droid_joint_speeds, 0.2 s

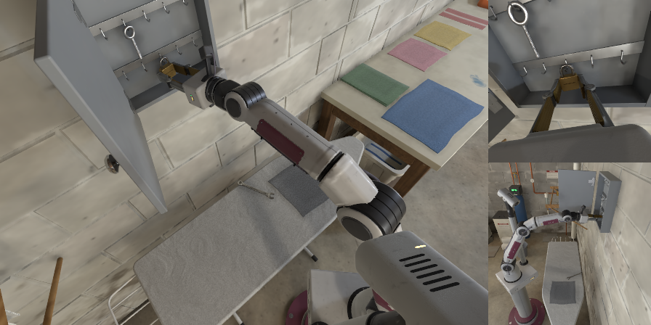R joints -52 24 57 14 18 166, 497 634 1450, 55 82 -15, 83 -56 0, 39. Camera -91 336 1892, 56 12 -82, 10 -99 -7

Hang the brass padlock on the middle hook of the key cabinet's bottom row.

[-0.02, -0.01, 0.14, -0.04, -0.19, 0.00, 1.00]
